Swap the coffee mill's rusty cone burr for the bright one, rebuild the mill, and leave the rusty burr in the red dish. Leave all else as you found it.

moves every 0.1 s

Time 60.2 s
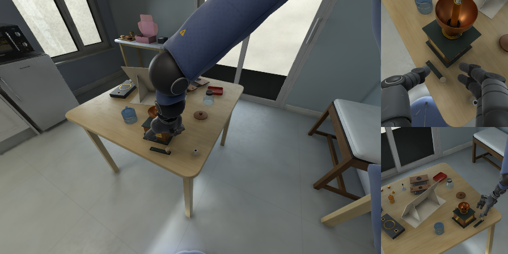C543 R472611362477587544588499548072t500452677i515546678m485547678e572464339

R484465539500497500500e520498494
R484466539e515498496
R485467537501498501500e511498496
R486470533501497501500e509499497
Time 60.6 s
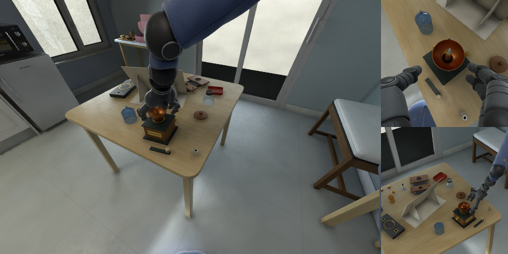C543 R466597378475587542586500551106t500435677i515563678m485563678e578462336

R489475527e506500499
R492482519e503501501
R495490510501499500500t500498500i500503500m500502500e502501501
R497496503e501501501
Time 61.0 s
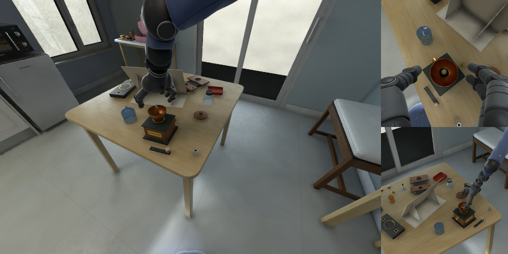C543 R462589388474587542585500553107t500435677i515564678m485564678e580461335

Ri500502500
R499499499
hold
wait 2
R499509499
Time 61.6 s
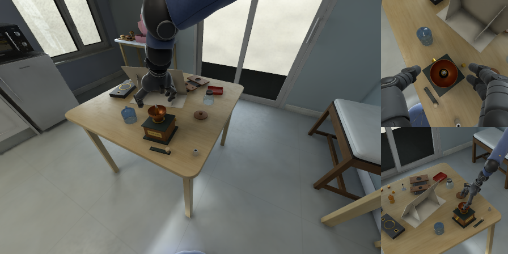C543 R462589388474587542585500553110t500433677i515565678m485565678e579461335

R499519499t500505500i500497500m500496500
R499525499i500496500m500495500
R499526499i500496500
R499523499t500501500i500499500m500499500e495514513
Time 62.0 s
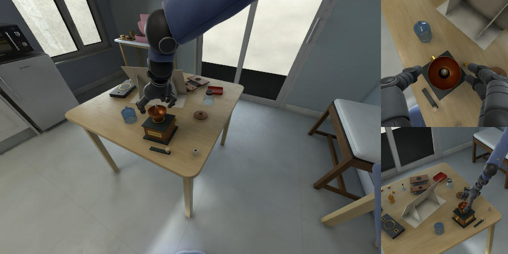C543 R462599388474587542584500553102t500437677i515562678m485561678e577467341

R499517499t500504500i500497500m500498500e497510509
R500509499t500498500i500499500m500499500e499506505
Rt500501500i500497500m500496500
Rt500499500i500499500m500501500
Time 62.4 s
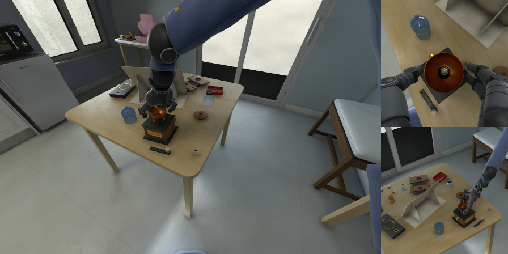C543 R462604388474587542585500553100t500438677i515561678m485560678e576469342

Rt500503500i500496500m500496500
Rt500504500i500495500m500495500
Rt500504500m500495500
Rt500503500i500495500m500495500
Rt500503500i500495500m500495500
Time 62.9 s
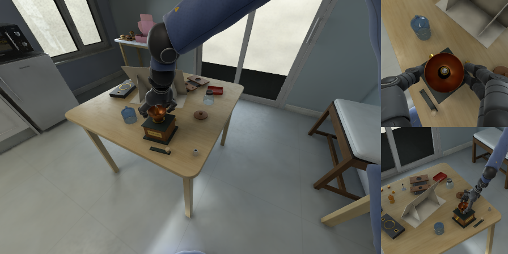C543 R462604388474587542585500553089t500442677i515554678m485554678e576469343

Ri500495500m500495500
Rt500503500i500495500m500495500
Rt500504500i500495500m500495500
Rt500505500i500500499m500495500
Rt500499500i500501500m500495500
Rt500501500i500499500m500499500
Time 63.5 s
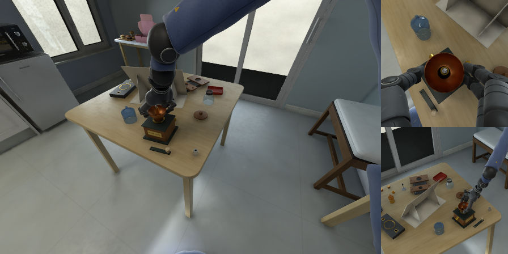C543 R462604388474587542585500553082t500444677i515552678m485547678e576469343

Rt500503500i500496500m500498500
Rt500508500i500494500m500496500
Rt500510499i500493499m500494499
R499498499
R499492499i500493499m500494499
R499484499
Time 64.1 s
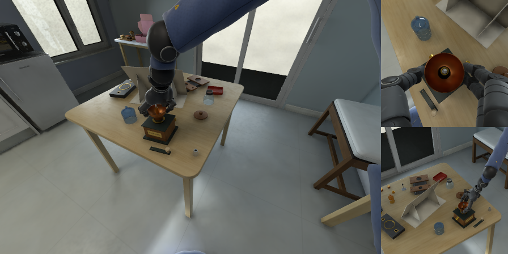C543 R462603388474587542585500553079t500447676i515551678m485546678e576468342

R499475498
R499469498i500493500
R499464499e509485485
R499464499e509484484
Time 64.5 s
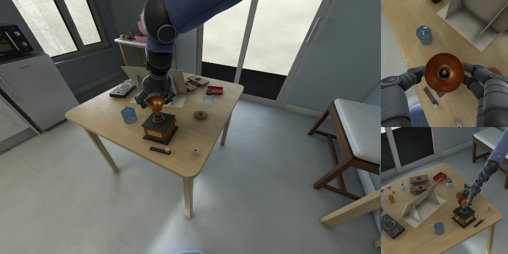C543 R462591388473587543585500553079t500447676i515551678m485546678e579463336

R499470499e507488488
R499480499e505493493
R499490500e503498497
Re502501500
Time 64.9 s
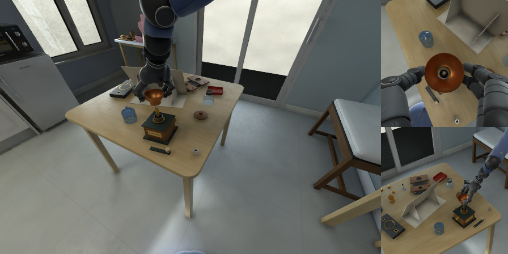C543 R462582388474587542585500553079t500447676i515551678m485546678e581458332

R499498499
hold
hold
hold
R499493501500501500500
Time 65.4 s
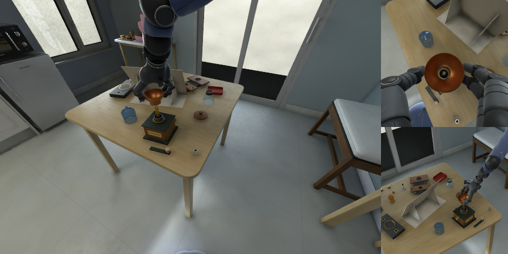C543 R462581388474587542585500553079t500447676i515551678m485546678e581458332

R498489505500503500500
R496494515500505500500
R494504526500507500500
R492514536500508500500e479513517
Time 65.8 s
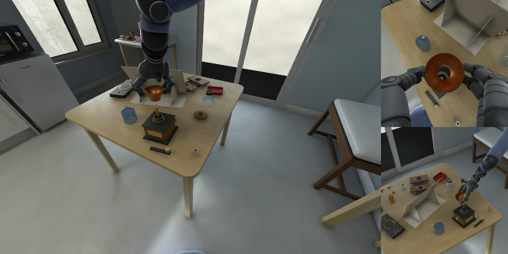C543 R461580395476587544588500547079t500447676i515551678m485546678e578459334

R491519541500509500500e474516519
R491520542501510500500e473519521
R492520543501510500500e473522521
R492521543501510500500e472524521
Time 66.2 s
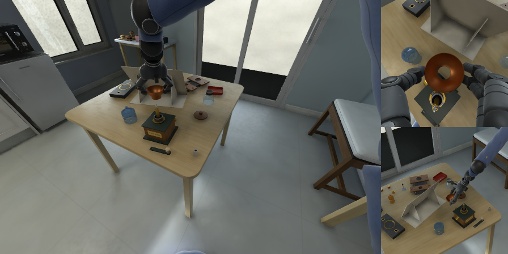C543 R458590413483587546594500534079t500447676i515551678m485546678e566467342

R491524541501510500500e472526520
R492530535501509500500e473527520
R494537527501508500500e475530521
R496543516502507500500e479531520
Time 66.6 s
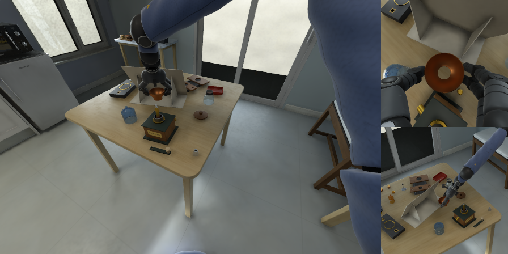C543 R455601428489587547597500523079t500447676i515551678m485546678e554478350

R498546506502506500500e483531518
R499543501501505500500e486528516
R499537499e489525514
R499529498501502500500e493521511
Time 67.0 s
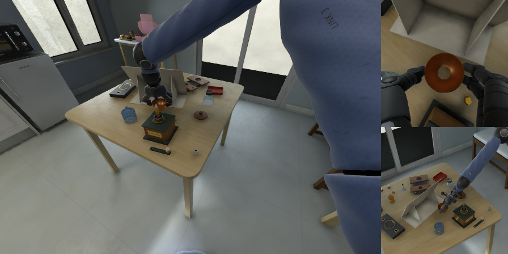C543 R455621431493587549599500514079t500447676i515551678m485546678e548489356

R499522498e495517508
R500514499e497513506
R500509499e499509504
R499504499e499506503
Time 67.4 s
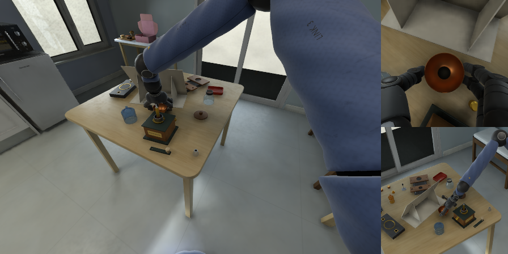C543 R455630431494587550599500513079t500447676i515551678m485546678e547494359

Re500504502
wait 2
Rt500506500i500494500m500496500
Rt500502500i500498500m500499500
Rt500499500i500501500m500501500
Rt500498500i500502500m500502500
Rt500497500i500504500m500504500
Rt500497500
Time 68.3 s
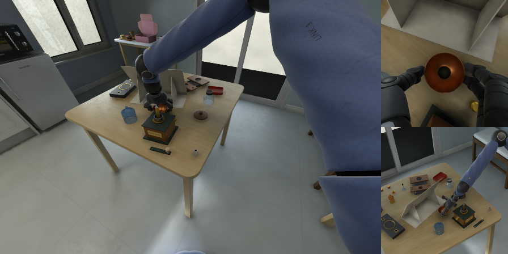C543 R455631431493587550599500513086t500443676i515554678m485549678e547494359

Rt500498500i500502500
Rt500501500m500505500
R499498499t500498500i500503500m500508500
R499490499t500490500i500511500m500515500
R500479497499499500500t500505500i500495500m500495500
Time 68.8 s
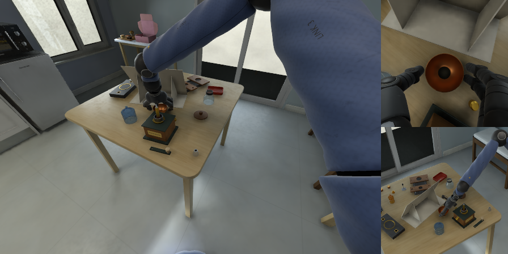C543 R455628431493587550599500513099t500438677i515560678m485560678e547494358

R501471488498497499500t500513500i500488500m500488500
R503467477496494497500t500514500i500488500m500488500
R504466466494492495500t500511500i500488500m500488500e507471483
R505465461493491494500t500511500i500488500m500488500
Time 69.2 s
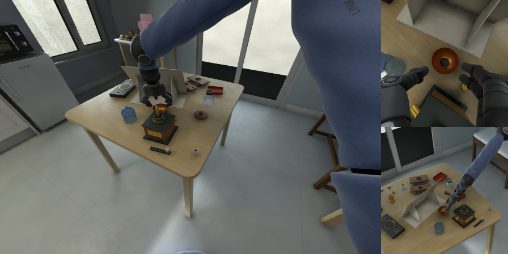C543 R456614420493590543597497523070t500453677i515546678m485545678e551482353

R505465458493490493500t500511500i500488500m500488500
R505465457492489493500t500512500i500488500m500488500
R505466457492489493500t500504500i500498500m500498500
R505466458492490493500t500504499i500497499m500496499
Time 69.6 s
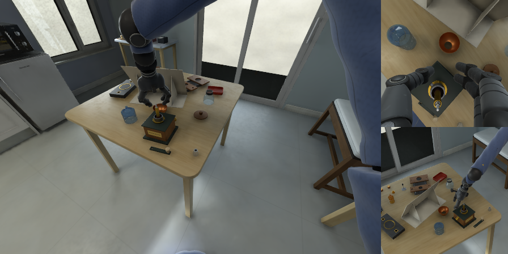C543 R459599402496594533592491539048t500465677i515535678m485534678e556469344

R504468462492491494500t500503500i500496500m500496500
R503472466493491495500t500505500i500495500m500495500e503480483
R502480475495493496500i500496500m500496500
R501486482496496497500t500501500i500499500m500499500
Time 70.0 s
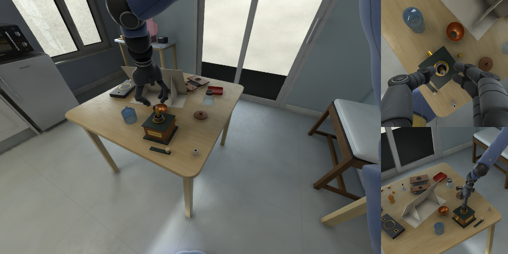C543 R461589389498597526586488550039t500469677i515531678m485530678e558460336

R500493491497498498500t500504499i500496499m500496499
Rt500501500i500499500m500499500
Rt500504499i500497499m500497499
Rt500499500i500500501m500500501
R499500498t500503500i500497500m500497500
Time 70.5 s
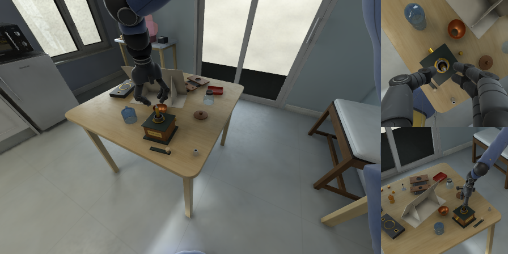C543 R461588388499597524585489551034t500472676i515528678m485528678e558459335

R499507498t500503501i500496501m500496501
R499515499t500500501i500499500m500499500
R499521499t500503499i500497499m500497499
R499522499t500502499i500498499m500498499
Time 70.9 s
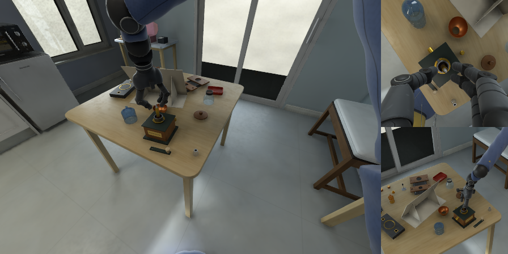C543 R461594388499597523585488551030t500473677i515526678m485525678e557462338

R499519499t500506498i500495499m500495499
R500514499t500508498i500494499m500494499
R500507498t500499501i500500501m500501501
hold
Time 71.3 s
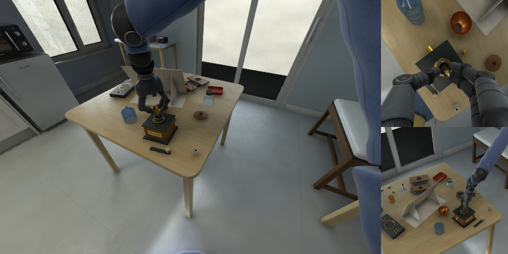C543 R461601387499597523585489551019t500480675i515521677m485520677e556465341

R499499499
Rt500503501i500497500m500496500
Ri500495500
Rt500505500i500495500m500495500
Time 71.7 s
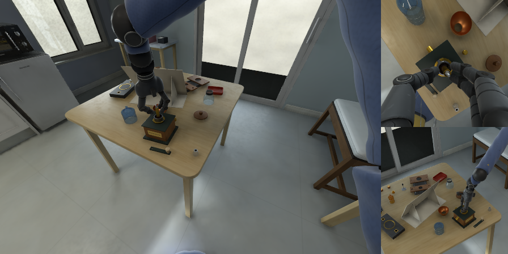C543 R461601387499597524585489551020t500478677i515521678m485521678e556465341

Rt500505500i500495500m500495500
Rt500505500i500495500m500495500
Rt500505500i500495500m500495500
Rt500505500i500495500m500495500
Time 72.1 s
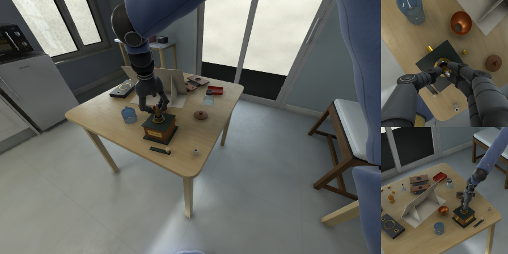C543 R461601387499597524585489551009t500484677i515516678m485515678e556465341

Rt500505500i500495500m500495500
Rt500501500i500495500m500495500
Ri500500499m500495500
Rt500503499i500497499m500498499
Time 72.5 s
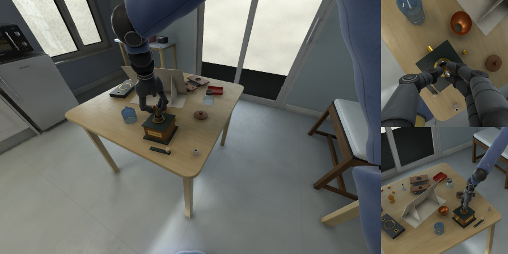C543 R461601387499597524585488551005t500485677i515513679m485511679e556465341

Rt500508497i500495498m500497498
Rt500511495i500492497m500495497
Rt500509497i500494498m500495498
R499497499
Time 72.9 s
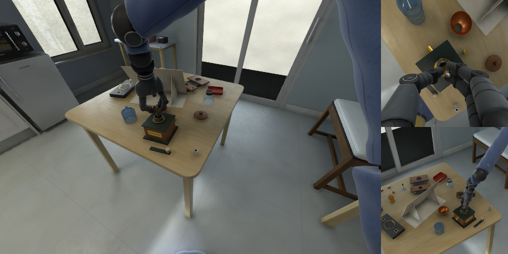C543 R461601387499597524585489551002t500487676i515512678m485511678e556465341

R499492499t500507497i500494498
R499485499t500507497
R500479499e501489491
R499474499
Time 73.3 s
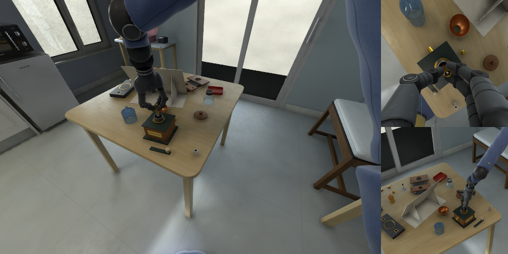C543 R461596387499597524585489551002t500487677i515512678m485511678e557462338

R499471499
R499471500t500509496i500493497m500494497
R499476500i500492497m500493497
R499482499t500510496
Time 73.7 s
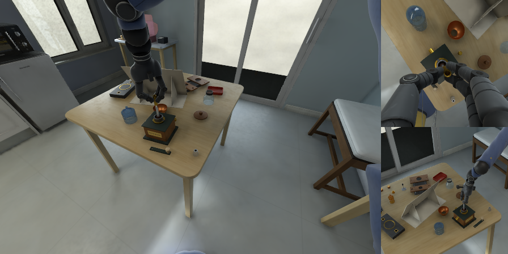C543 R461586388499597524585489551001t500488677i515512678m485511678e559457333

R499490499
hold
Ri500492497
hold
R499498498
